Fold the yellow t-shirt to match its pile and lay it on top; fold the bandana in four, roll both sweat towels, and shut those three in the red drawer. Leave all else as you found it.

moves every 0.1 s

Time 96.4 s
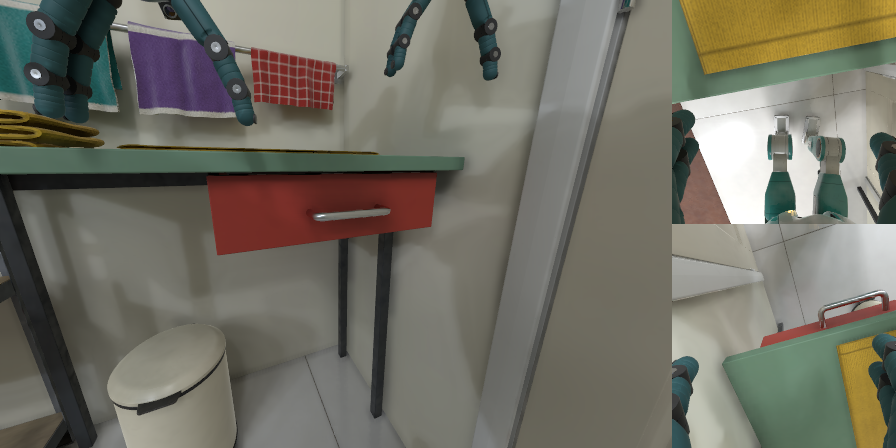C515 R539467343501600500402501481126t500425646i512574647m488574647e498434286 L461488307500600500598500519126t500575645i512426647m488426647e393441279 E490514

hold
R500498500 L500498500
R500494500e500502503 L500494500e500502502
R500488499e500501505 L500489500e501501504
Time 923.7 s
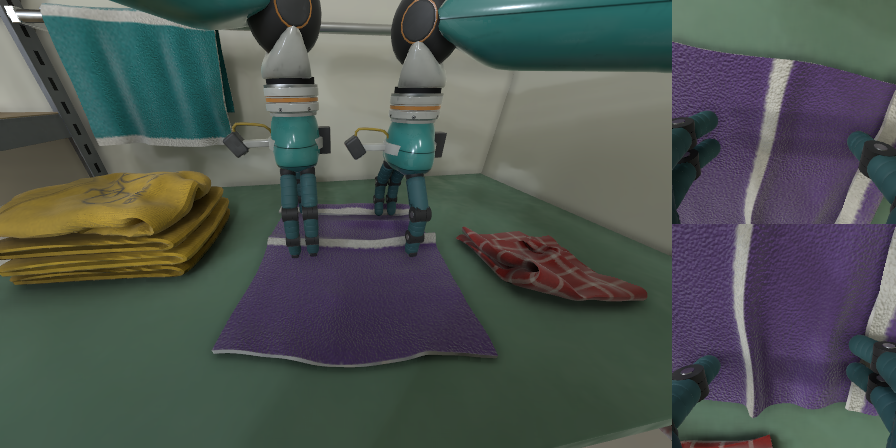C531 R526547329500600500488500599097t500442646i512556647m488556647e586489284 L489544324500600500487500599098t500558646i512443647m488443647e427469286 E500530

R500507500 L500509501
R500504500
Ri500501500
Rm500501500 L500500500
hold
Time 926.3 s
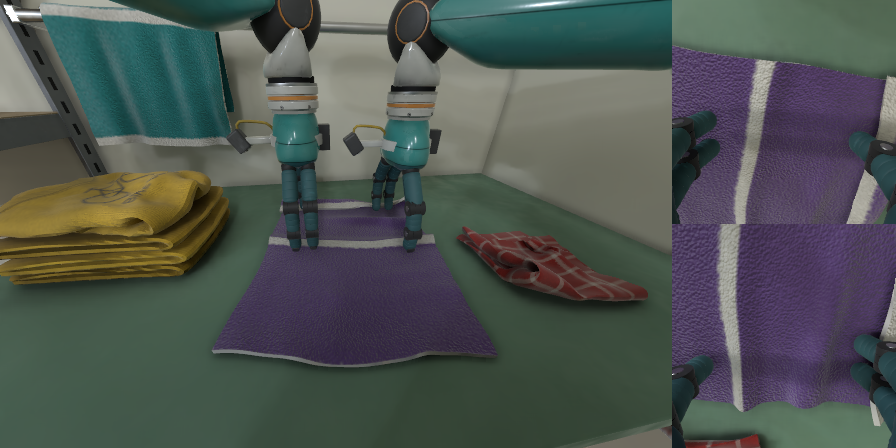C531 R526545332500600500488500599104t500438646i512559647m488558647e584487285 L488542328500600501487499599097t500558646i512443647m488444647e428467287 E500530

R500483501503500500500t500506500i500489500m500488500 L500483501502500500500t500496500i500511500m500512500
R500484502t500506500i500488500m500488500 L500484502502500500500t500494500i500511500m500512500
R499490504t500507500i500488500m500487500 L499491504t500493500i500511500m500512500
R499497506t500508500i500488500m500488500 L499497506t500492500i500512500m500512500
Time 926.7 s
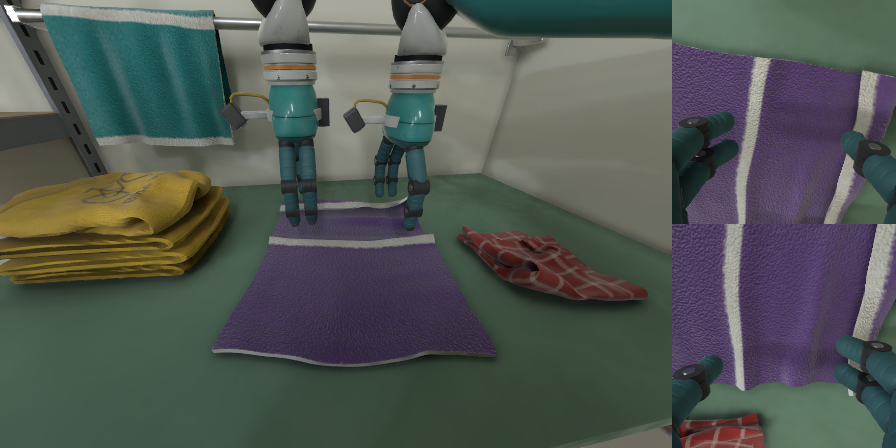C531 R526538333500600503488497599082t500446646i512545647m488544646e584484286 L488536329500600504487496599076t500551646i512457647m488459647e427464287 E500530

R499501506500500500500t500509500i500488500m500488500 L499501507t500491500i500512500m500512500
R499501507t500509500i500488500m500488500 L500501507t500491500i500512500m500512500
R499501507t500510500i500488500m500488500 L500501506t500491500i500512500m500512500
R499501507t500509500i500488500m500488500 L499501506t500489500i500513500m500512500
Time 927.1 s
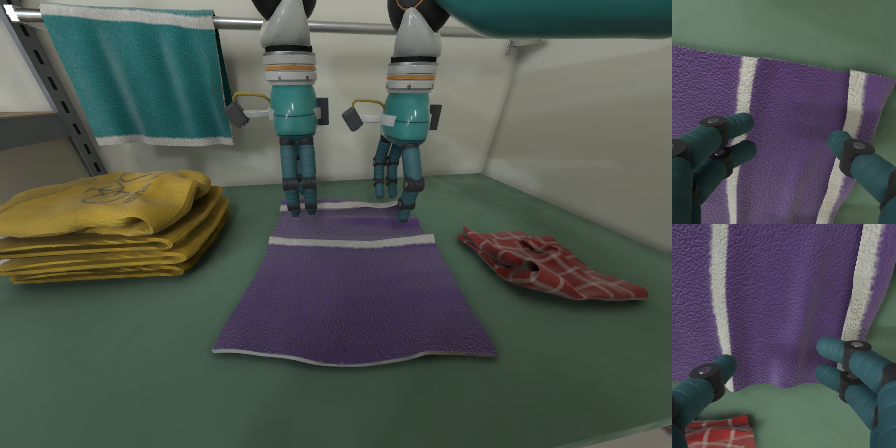C531 R525539336500600503488497599056t500457646i512531647m488529647e582484286 L488536332500600503487497599051t500541646i512471647m488473647e429464287 E500530

R499501507t500511500i500488500m500488500 L499501507t500488500i500512500m500505500
R499500507t500512500i500493500m500495500 L499501507t500487500i500506500m500505500
R499500507t500512500i500494500m500495500 L499501507t500487500i500504500m500504500
R499501506t500513500i500496500 L499501507t500498499i500503499m500502499
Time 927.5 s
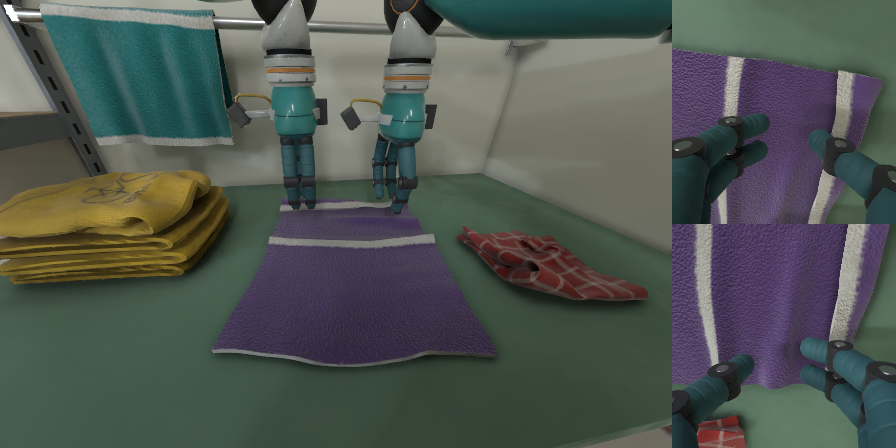C531 R525539339500600503488497599032t500471646i512520647m488520647e580484287 L487536335500600503487497599027t500525646i512481647m488481647e430465287 E500530

R500501506t500502499i500498499 L499501506t500495498i500505499m500506499
R500501507t500505498i500494499m500494499 L499500506t500498500i500501500m500501500
R499500507t500503500i500499500m500499500 L499500507t500493499i500503499m500503499
R498500507t500506499i500498499m500498499 L499501507t500491497i500505498m500504498
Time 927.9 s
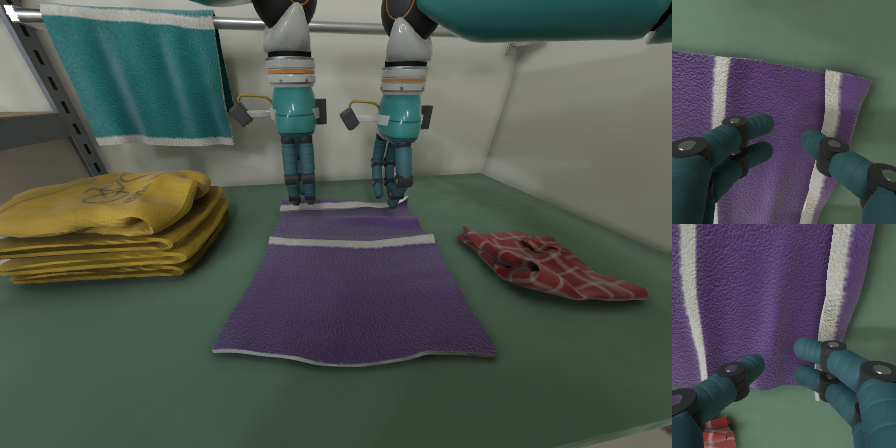C531 R525539342500600503488497599020t500478645i512515646m488515646e577483288 L487536338500600503487497599019t500521645i512485646m488484646e432466287 E500530

R499500507t500508498i500496498m500496498 L499501507t500499500i500499500m500499500
R500501507t500499500i500501500m500501500 L500501506t500499500i500501500m500501500
R499501507t500501500i500499500m500499500 L500501507t500502502i500496502m500497502
R499501507t500499502i500503502m500504502 L499501507t500499500i500499500m500500501
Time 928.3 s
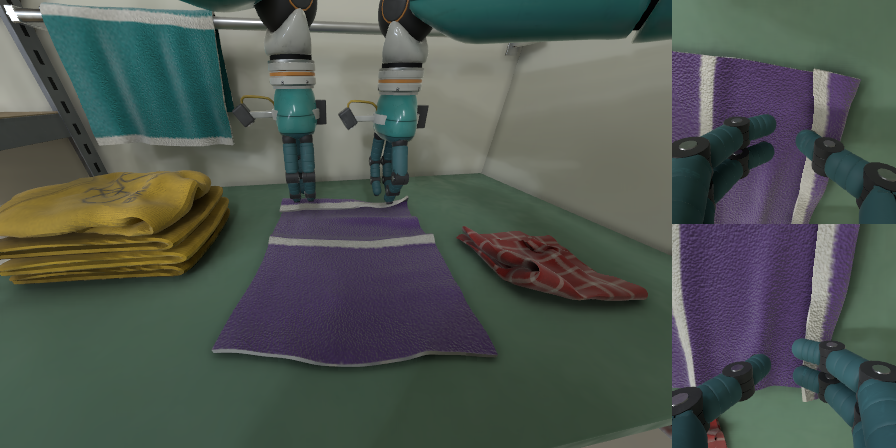C531 R524539345500600503488497599016t500481644i512514645m488514646e574483288 L487536341500600503487497599015t500518645i512486646m488485646e434467288 E500530

R499500507t500501500i500500501m500500501 L499500507t500500501i500497501m500498501
R499500507t500504499i500498499m500497499 L499501506i500498500
R499500506t500500501i500502500m500501500 L500501506
R499501506t500499501 L499501507
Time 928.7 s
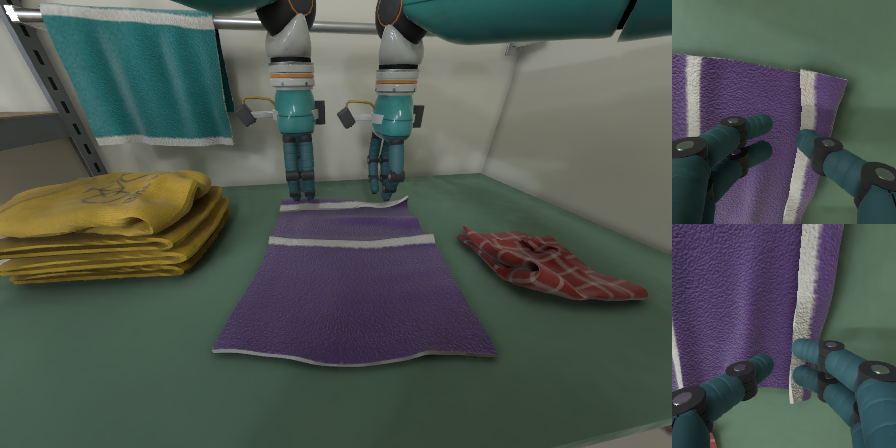C531 R524539348500600503488497599014t500484645i512514646m488514646e571482289 L486537343500600503487497599017t500518646i512483647m488484647e436468288 E500530

R500501505i500503501 L499500505
R500501503 L500501503
R499501503499500500500 L500501502
L500501502499500501500
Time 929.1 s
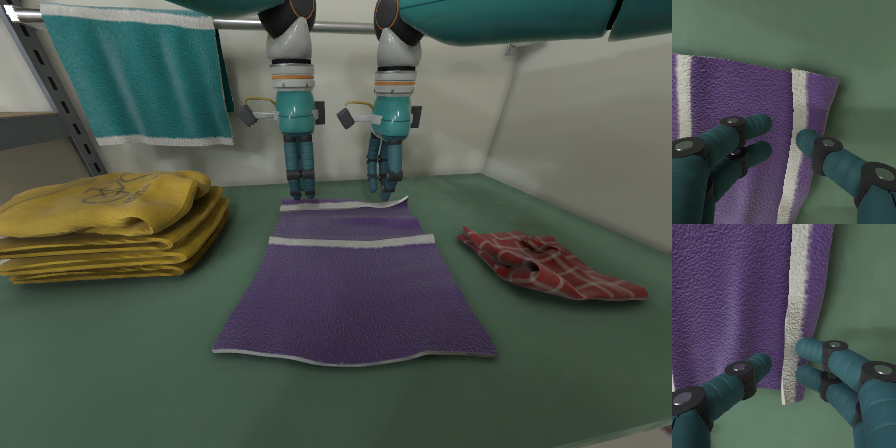C531 R524540350500600503488497599018t500482646i512517647m488516646e569482289 L486537345500600503487497599017t500518646i512483647m488483647e437468288 E500530

R500500502 L500501502
R501500503 L500501502499500500500
R500501503499500500500 L499500503
R499501502 L499501503
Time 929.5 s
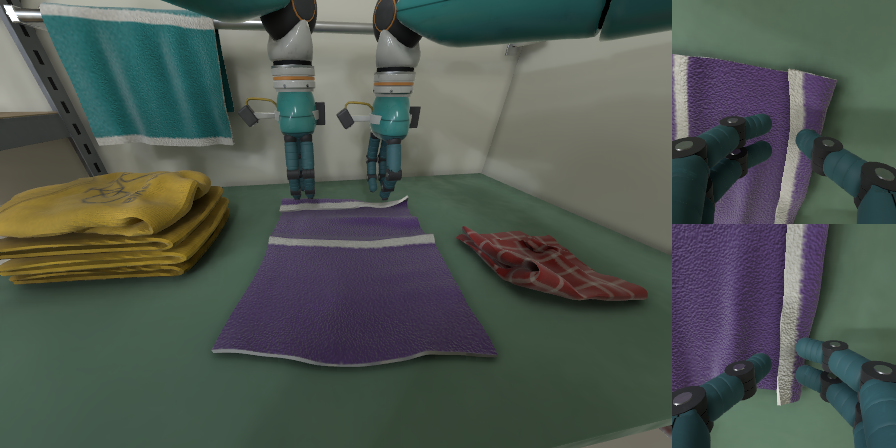C531 R524540351500600502488498599018t500482646i512517647m488516646e567481289 L486537346500600502487498599017t500518646i512483647m488483647e439469288 E500530

R499500502
R500500502 L500501502499500500500
R500501503499500500500
R500501503 L500501502
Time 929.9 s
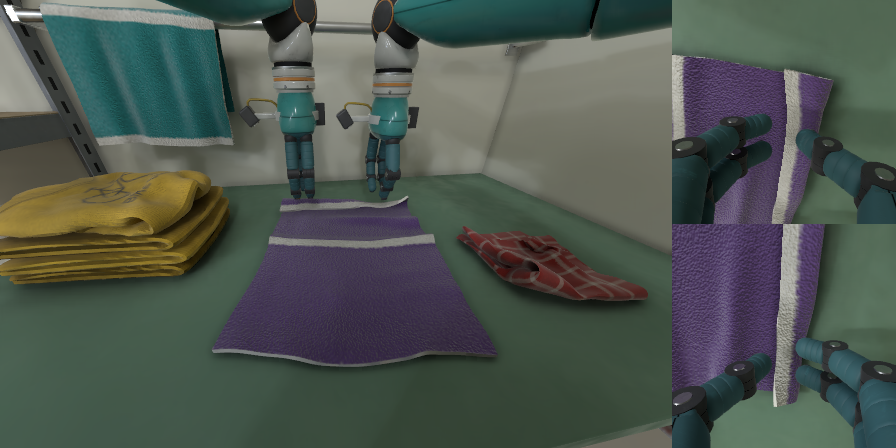C531 R523540352500600501488499599018t500482646i512517647m488516646e565481289 L486537347500600501487499599017t500518646i512483647m488483647e441470288 E500530

R499500502 L499501503
R499501502 L499501503499500500500
hold
hold
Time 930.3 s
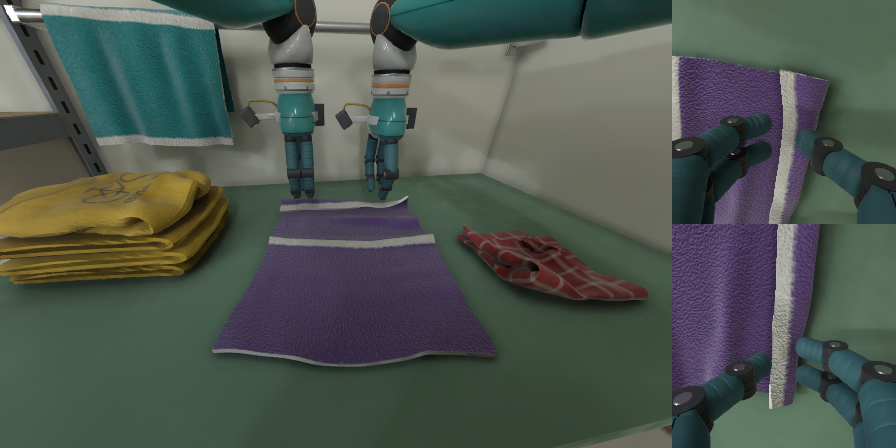C531 R523541353500600500488500599018t500482646i512517647m488516646e563481289 L486538348500600500487500599017t500518646i512483647m488483647e442470288 E500530

hold
hold
B503501502
B511502505
B516502508
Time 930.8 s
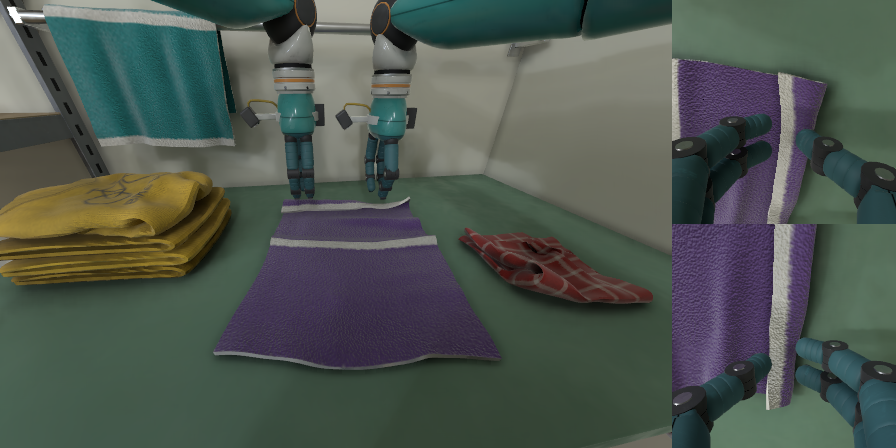C530 R523540353500600501488499599018t500482646i512517647m488516646e563481290 L486537348500600500487500599017t500518646i512483647m488483647e442470289 E500530

R500502503499500500500 B513502506
hold
R500497497
hold
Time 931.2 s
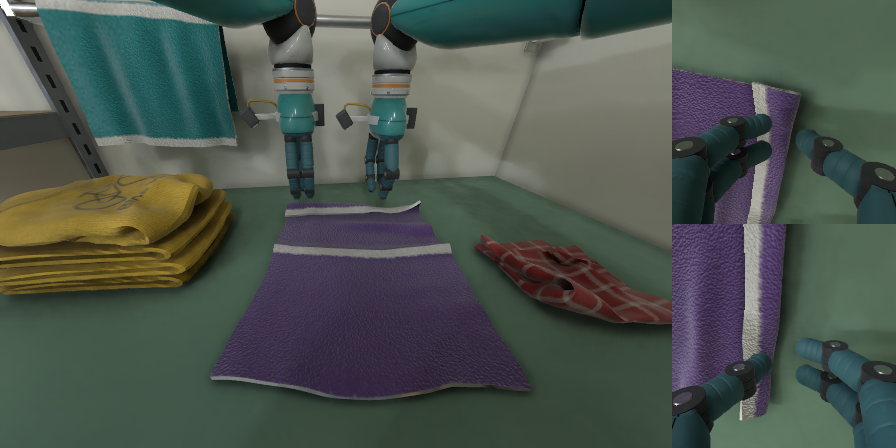C531 R523540353500600500488500599018t500482646i512517647m488516646e563481289 L486538348500600500487500599017t500518646i512483647m488483647e442470288 E500530

hold
hold
hold
hold
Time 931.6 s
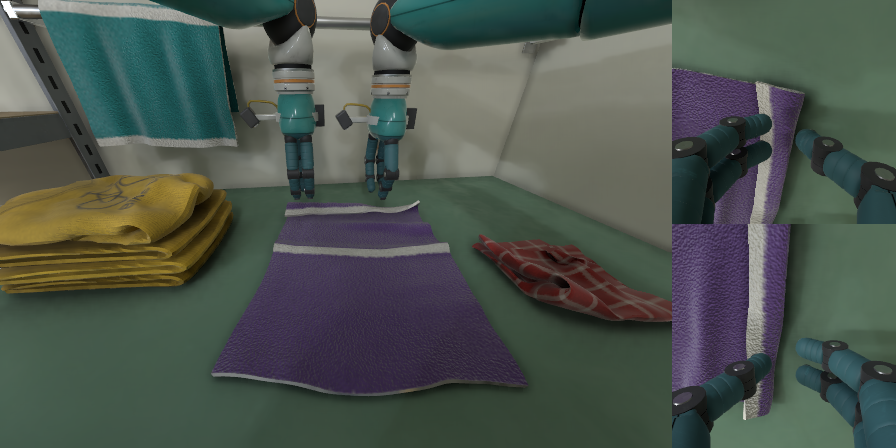C531 R523541353500600500488500599018t500482646i512517647m488516646e563481289 L486538348500600500487500599017t500518646i512483647m488483647e442470288 E500530

hold
hold
R501501500 L501501501
R504501498499500500500 L504502504499500500500
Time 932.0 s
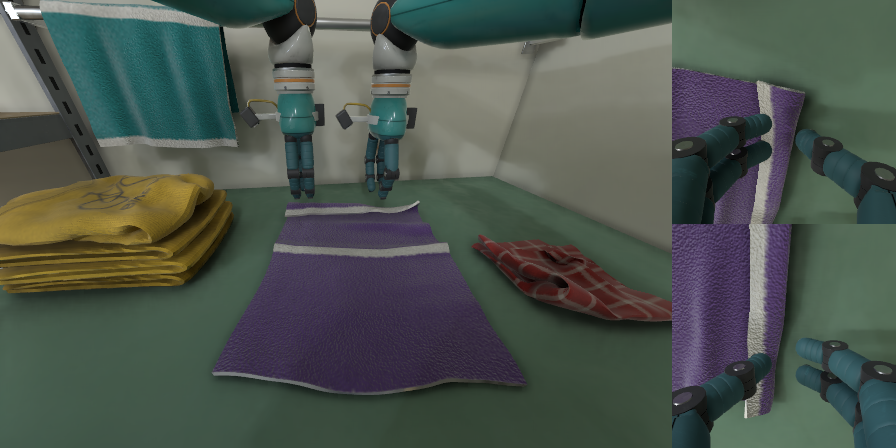C531 R523541353500600500488500599018t500482646i512517647m488516646e563481289 L486538348500600500487500599017t500518646i512483647m488483647e443470288 E500530

R508503496498501500500 L506503507498501500500
R508507496497501500500 L506506506497501500500
R505510498497501499500 L504510504497501499500
R501510499497501499500 L502512502497501499500
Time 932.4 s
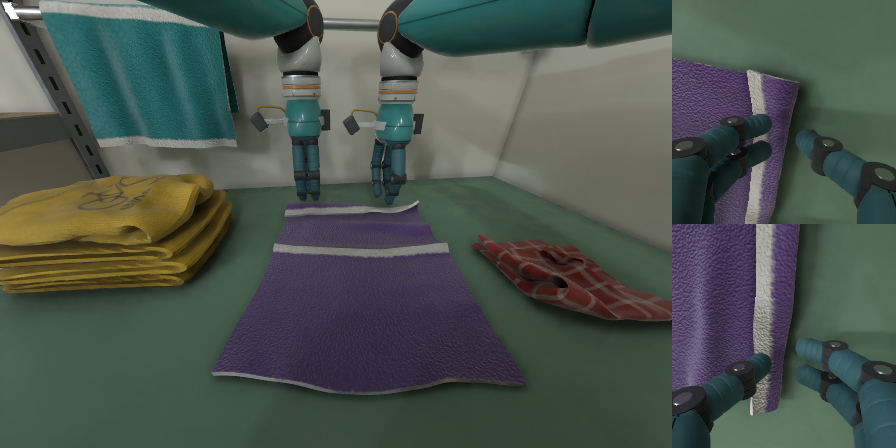C531 R526543351500600496489504599018t500482646i512517647m488516646e564482289 L488540351500600496489504599017t500518646i512483647m488483647e452474288 E500530

R500511500 L500512501498500500500
R500510500498500500500 L500512500499500500500
R500510500 L500512499499500500500
L500508499
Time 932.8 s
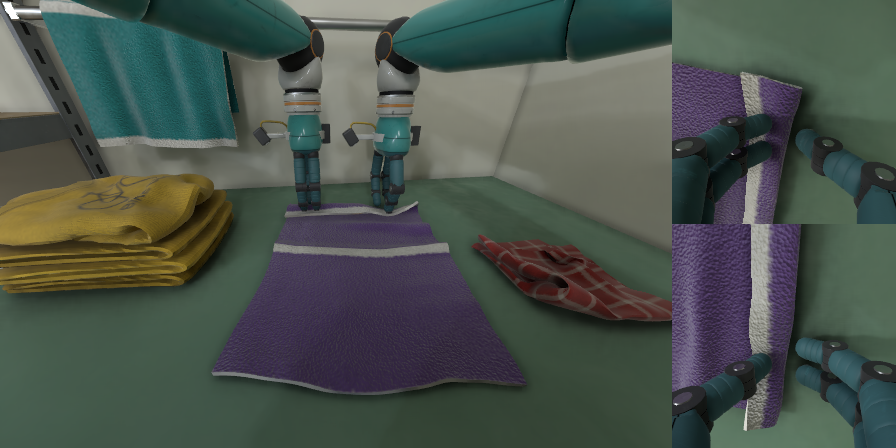C531 R526548351500600493489507599018t500482645i512517647m488516646e560484289 L488545351501600493489507599017t500518646i512483646m488483647e458477287 E500530

R500502500
L500502500
Lm500499500
Li500499501
R500501500t500504500i500496500m500496500 Lt500496500i500503501m500503501
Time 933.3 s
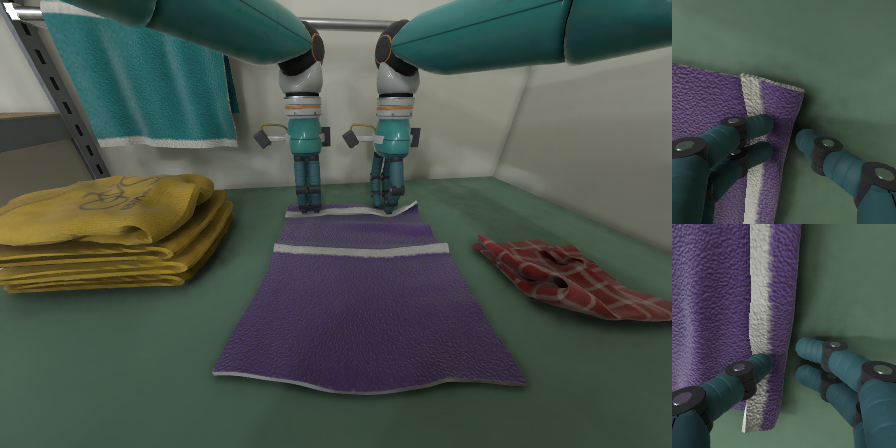C531 R526548351501600493489507599017t500482645i512517647m488516646e560484289 L488546351501600493489507599016t500518646i512484646m488484646e459478287 E500530

R500501499499500500500i500495500m500495500 L500501499t500495500i500504501m500504501
R500501498t500504500i500495500m500495500 L500501498499500500500t500495500i500504500m500504500
R500501498t500504500i500495500m500495500 L500502498t500495500i500505500m500505500
R501501498499500500500t500504500i500495500m500495500 L500501498499500500500t500495500i500505500m500505500
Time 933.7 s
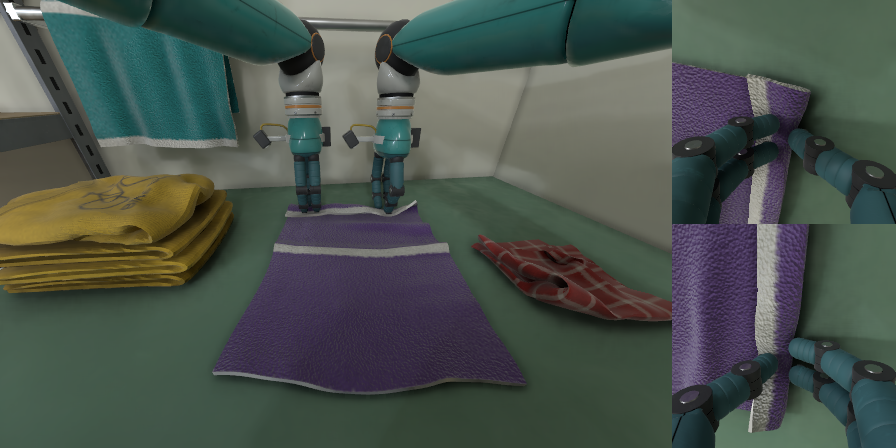C531 R527548350501600492489508599006t500487645i512511647m488510647e560484289 L488546349501600492489508599005t500511646i512489647m488489647e458478287 E500530

R500501498t500504500i500495500m500495500 L500501499t500495500i500505500m500505500
R500501499501500500500t500504501i500494500m500495500 L500501499t500494500i500505500m500505500
Rt500504500i500494499m500494499 L500501499501500500500t500493499i500506500m500505500
Rt500505500i500493499m500493499 L500502500t500498499i500506500m500506500
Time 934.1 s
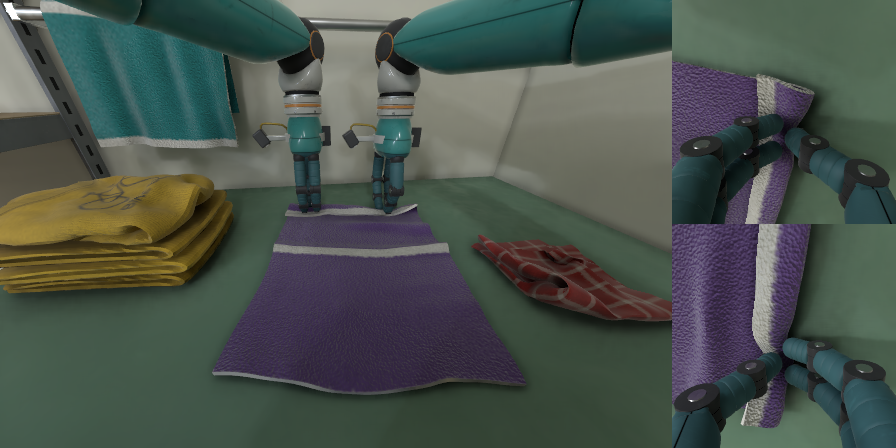C531 R526548349501600492489508599000t500490646i512507647m488507647e562484289 L488545349501600492489508599001t500510647i512491648m488492648e455477287 E500530

Rt500500499i500493499m500493499 Li500507499m500507499
Rt500503499i500497499m500497499 Lt500493497i500505498m500504498
R501502501501500500500t500508497i500493497m500495497 L500503502501500501500t500488495i500507496m500506496
Rt500513495i500491495m500492496 Lt500483493i500509495m500509495
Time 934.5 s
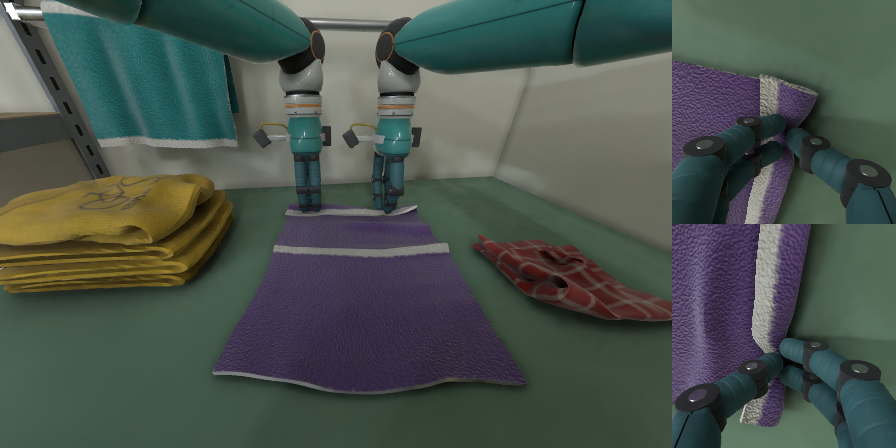C531 R527548349501600493489507599000t500492645i512504647m488503646e562484289 L489545349501600493489507599000t500510647i512493647m488492647e455477287 E500530

Rt500513494i500490495m500492496 L500502501i500510495m500511495
hold
Rt500508496
R500501500
R500500500
R500495499501500500500
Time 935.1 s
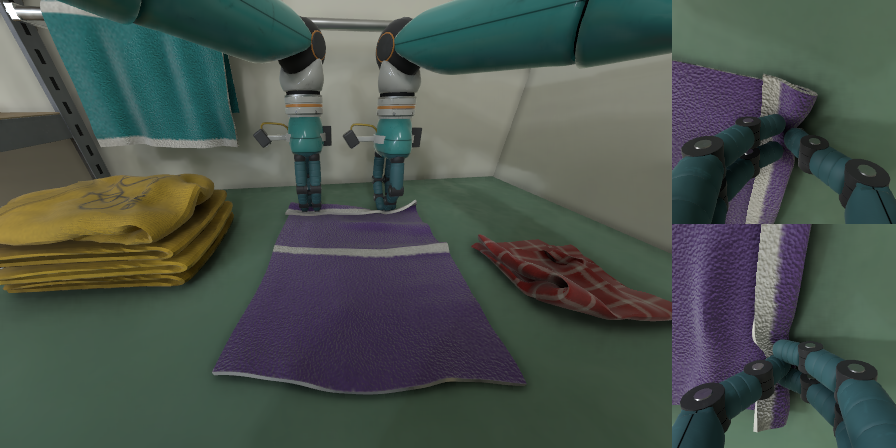C531 R527548349501600493489507599000t500496644i512500645m488501645e563484289 L489545349500600493489507599000t500509647i512493647m488492647e455477287 E500530

R500490499502500500500
R501490500
R500494500
R500498500
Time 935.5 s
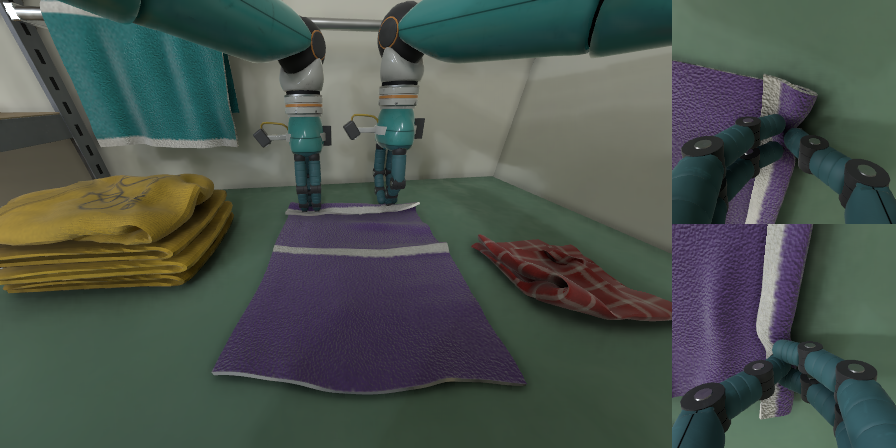C531 R527544349501600495489505599000t500496644i512500645m488501645e566483289 L489545349500600493489507599000t500509647i512493647m488492647e455477287 E500530

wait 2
R500500500
hold
Rt500507497i500496498
R500503501499500500500t500501499i500501500m500500499
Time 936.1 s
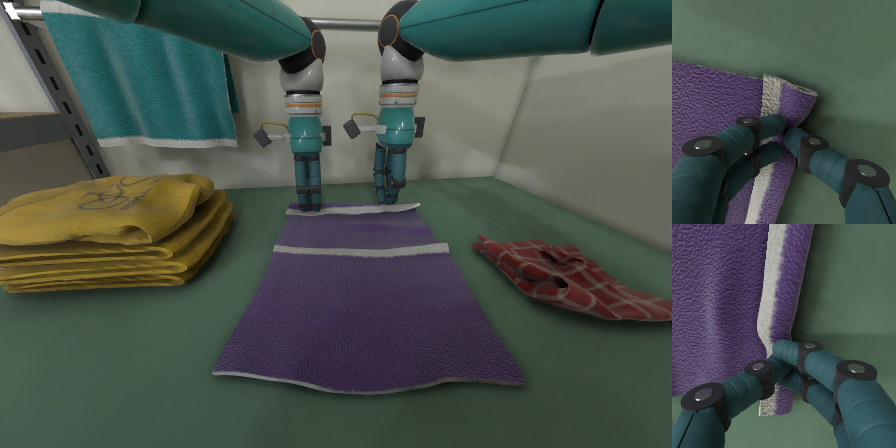C531 R527544349501600495489505599000t500496644i512500645m488502646e566483289 L489545349500600493489507599000t500509647i512493647m488492647e455477287 E500530

R500506502498500500500t500491501i500511501m500510501
R499508501498500500500t500485502i500512501m500516501
R499509501498500500500t500485502i500513501m500514501
R500509501498500500500i500512501m500510501
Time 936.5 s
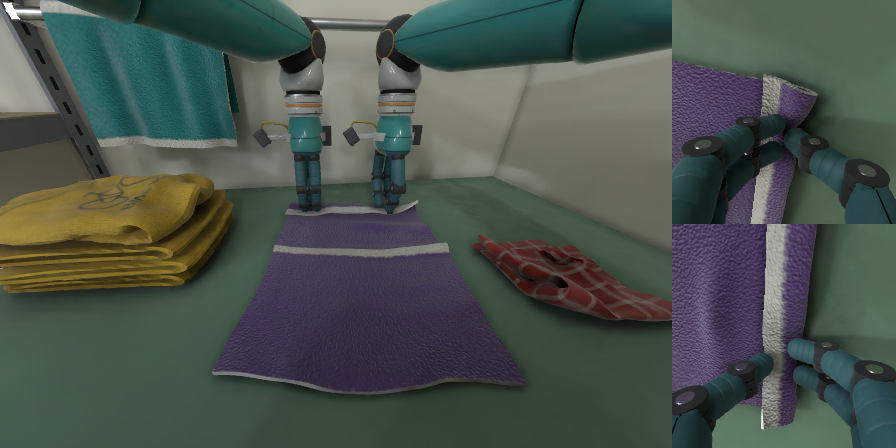C531 R527547349501600491489509599015t500482646i512513646m488516646e562484289 L489545349500600493489507599000t500509647i512493647m488492647e455477287 E500530

R500508501498500499500i500508501
R500505501498500499500m500502500
Ri500506502
R500503500500500500500i500507502
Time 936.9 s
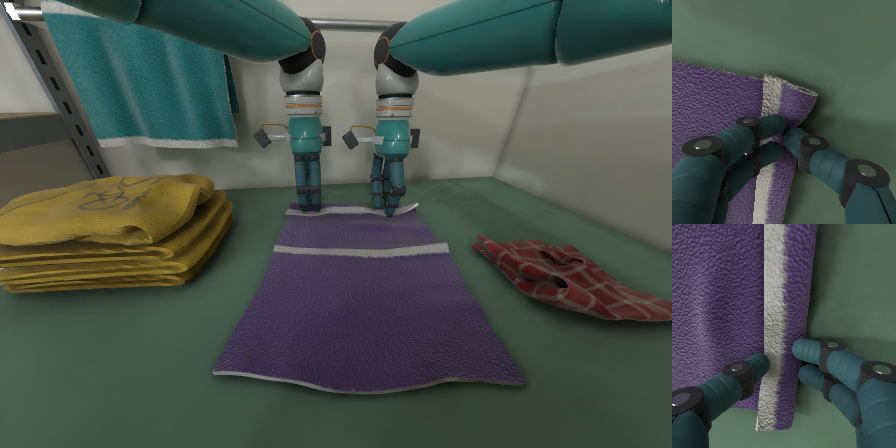C531 R527548350501599489489511599019t500480645i512514645m488519647e558484289 L489545349500600493489507599000t500509647i512493647m488492647e455477287 E500530

Rt500499500i500508502
Ri500509503
Rt500504500i500502502m500496500
R501503499499500500500i500499502m500495500
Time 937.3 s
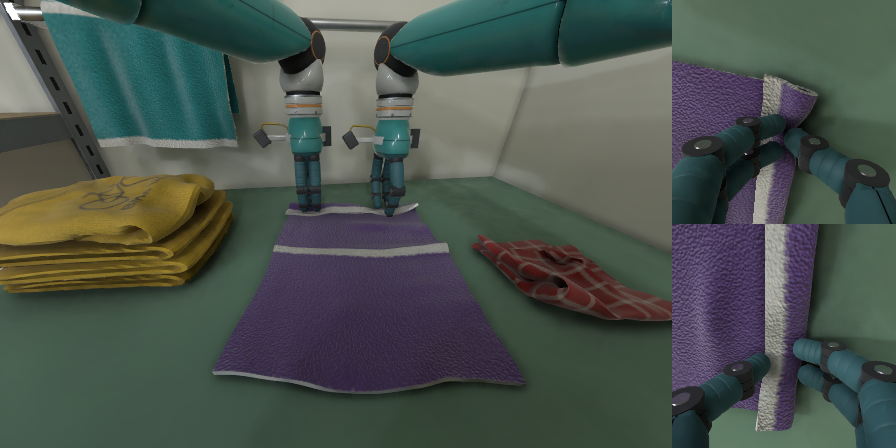C531 R526548350501599490489510599017t500482645i512515645m488517647e559484289 L489545349500600493489507599000t500509647i512493647m488492647e455477287 E500530

R501503498t500505500i500499502m500495500
R501503497t500505500i500498501m500495500
R501504496498500499500t500505500i500497501m500495500
R501504496t500505500i500497501m500494500
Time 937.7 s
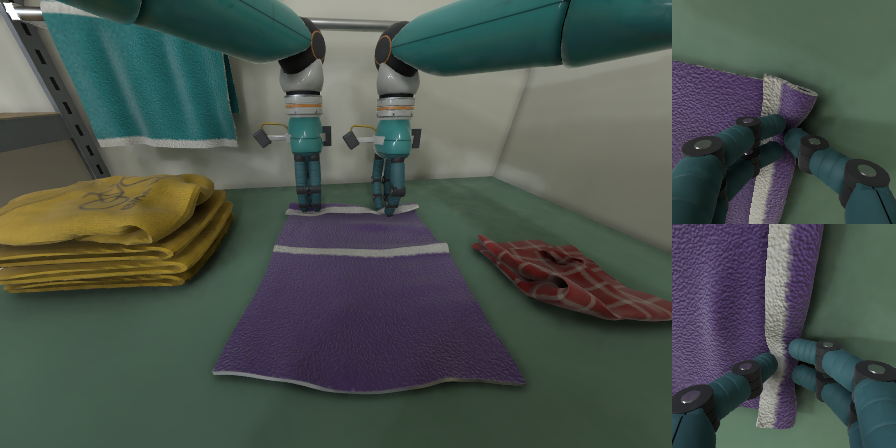C531 R527548348501599488489512599008t500487646i512511646m488513647e559484289 L489545349500600493489507599000t500509647i512493647m488492647e455477287 E500530

R500503496t500505500i500497501m500494500
R501503497499500500500t500506500i500497501m500493499
Rt500506500i500497501m500492499
Rt500502499i500496501m500492499
Rt500504498i500499500m500496498
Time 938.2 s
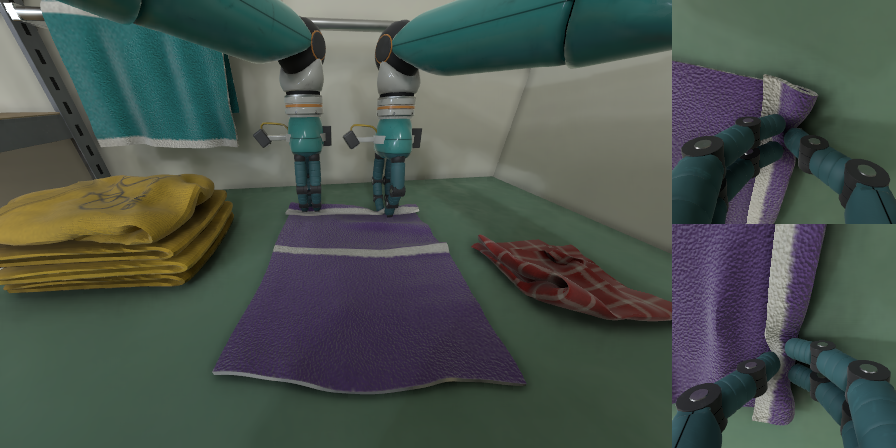C531 R527548348501599488489512599004t500488647i512508647m488509649e560484289 L489545349500600493489507599000t500509647i512493647m488492647e455477287 E500530

Rt500510496i500496498m500492496
R500505500498500499500t500515494i500494497m500490495
R500504500t500516493i500492497m500488495
hold
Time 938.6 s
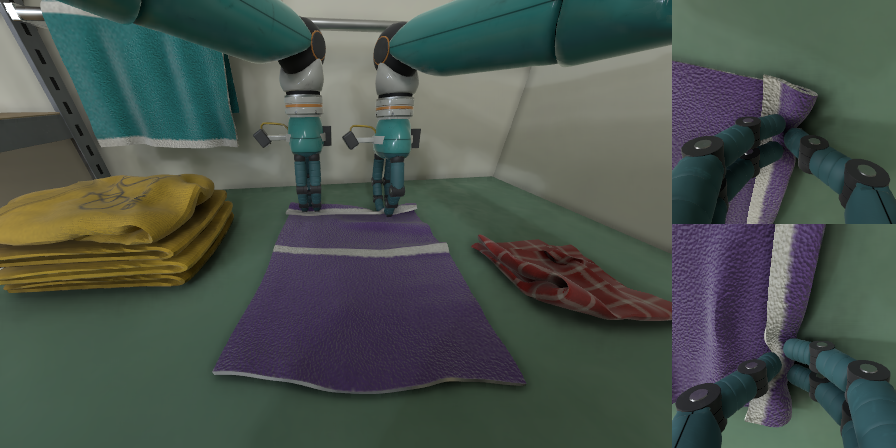C531 R527548348502599486489514598001t500490646i512508646m488509648e558484289 L489545349500600493489507599000t500509647i512493647m488492647e455477287 E500530

hold
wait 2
R501502500505503500500 L500500500504503500500
R501500500511506500500 L500498500508505500500
R501499499513507501500i500492497 L499496499510506500500
